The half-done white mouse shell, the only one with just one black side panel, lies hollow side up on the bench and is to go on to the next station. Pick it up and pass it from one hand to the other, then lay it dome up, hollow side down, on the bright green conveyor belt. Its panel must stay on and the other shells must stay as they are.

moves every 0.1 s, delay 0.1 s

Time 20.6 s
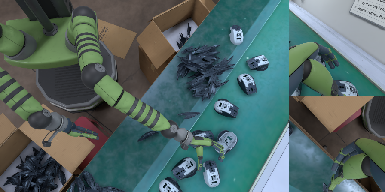C572 R446745285588540476466590526029t515519647i523563644m506563643e345662356 L572756257537555425408509461089t515513645i523409644m506408644e451703338

L486470526t500497499
L489477520
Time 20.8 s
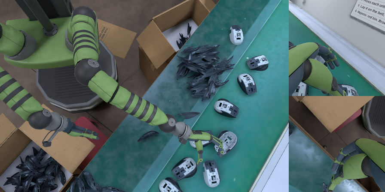C572 R446745285588540476466590526029t515519647i523563644m506563643e345662356 L569749263537555425408509461086t515510643i523409644m506408644e445694340

L492483514
L496490509
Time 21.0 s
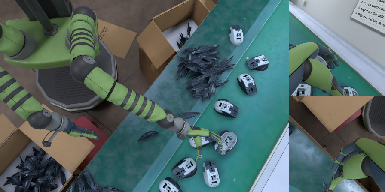C572 R446745285588540476466590526029t515519647i523563644m506563643e345662356 L567746266537555425408509461086t515510643i523409644m506408644e443691341

hold
hold
